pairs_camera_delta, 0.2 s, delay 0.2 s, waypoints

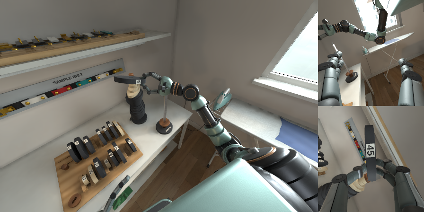R -77 -122 530, -94 -26 24, 16 -92 -35, 16, tips 0 -16 145, 12 17 146, -12 17 146. L -79 320 354, 82 -42 37, 54 80 -27, 126, tips 0 75 145, 12 -74 147, -12 -74 147. Base. Head -26 43. Camera 784, 0 -73 -68

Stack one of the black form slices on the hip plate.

R: position x=+1 y=+0 z=+0 rotation rx=-0.2 ry=-0.1 rz=+0.1 grip=-14 thumb thumb_x=+0 thumb_y=+27 thumb_z=-15 index index_x=+0 index_y=-24 index_z=-11 middle middle_x=+0 middle_y=-20 middle_z=-9 | L: position x=+0 y=+0 z=+0 rotation rx=+0.6 ry=+0.2 rz=+0.3 | base forward=+2 left=-86 turn_left=-2.6
